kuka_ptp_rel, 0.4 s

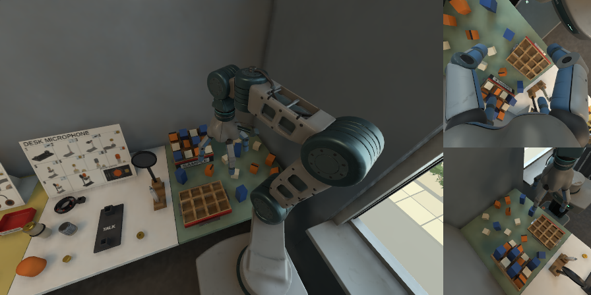R joints 29 -53 -21 113 -8 88 -58, 405 23 339, 0 0 -100, -1 100 0, 150, tips 0 -84 158, 85 0 158, 0 85 158, -85 0 158. Torso joints 586. Base. Camera 18 142 780, 67 -19 -72, -27 -96 0

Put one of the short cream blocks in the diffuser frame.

PTP_REL {A1 2.50, A2 9.11, A3 14.52, A4 -3.31, A5 5.72, A6 -11.17, A7 -21.89}
GRIP(118.9)
SET_thumb({thumb_x 0.0, thumb_y 14.5, thumb_z -0.1})
SET_index({index_x -13.5, index_y 0.0, index_z 0.0})
SET_middle({middle_x 0.0, middle_y -13.5, middle_z 0.1})
SET_ring({ring_x 13.5, ring_y 0.0, ring_z 0.1})
